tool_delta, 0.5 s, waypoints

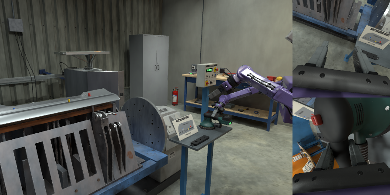R 601 599 1825, -56 67 -49, 48 74 46, 37. L 390 270 1236, -64 64 41, 54 0 84, 60. Base. Camera 710, 0 22 97, 100 0 0

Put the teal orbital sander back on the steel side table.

R498502501500500500463 L499499498500500500500 B500500500
